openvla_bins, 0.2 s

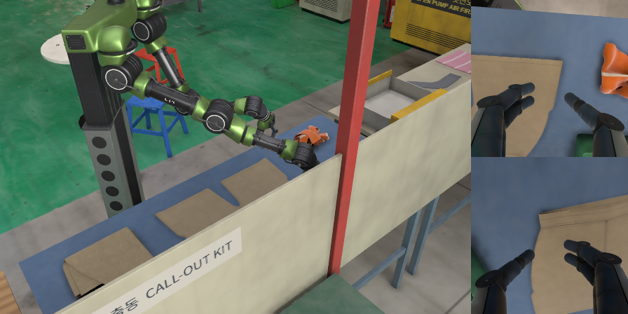R 301 151 1844, -4 80 59, -85 28 -44, 45, tips 0 -32 146, 12 30 147, -12 30 147. L 145 -70 2126, 4 80 60, 81 -38 45, 46, tips 0 32 145, 12 -31 147, -12 -31 147. Base. Camera 1367, -4 -80 -60

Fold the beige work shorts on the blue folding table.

128 141 138 128 128 128 92 128 128 128 128 128 128 128 128 128 129 141 137 128 128 128 93 128 128 128 128 128 128 128 128 128 128 128 128
